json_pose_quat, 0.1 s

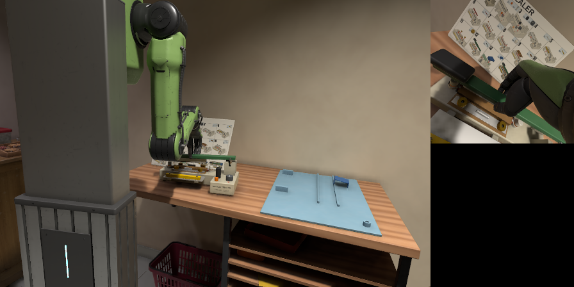R 450 -157 946, 3 0 -100, 100 0 3, 20, tips 15 25 124, 20 60 126, 4 60 125, -12 60 121. Base. Camera -690 -431 1235, 97 14 -20, 15 -99 4
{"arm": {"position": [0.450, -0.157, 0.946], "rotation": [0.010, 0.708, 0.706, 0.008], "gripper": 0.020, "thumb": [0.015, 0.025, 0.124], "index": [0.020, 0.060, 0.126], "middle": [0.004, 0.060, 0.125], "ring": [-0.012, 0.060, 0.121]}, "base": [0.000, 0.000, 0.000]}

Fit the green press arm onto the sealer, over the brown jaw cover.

{"arm": {"position": [0.450, -0.157, 0.947], "rotation": [0.010, 0.708, 0.706, 0.012], "gripper": 0.005, "thumb": [0.015, 0.055, 0.114], "index": [0.020, 0.042, 0.119], "middle": [0.005, 0.051, 0.121], "ring": [-0.012, 0.058, 0.120]}}
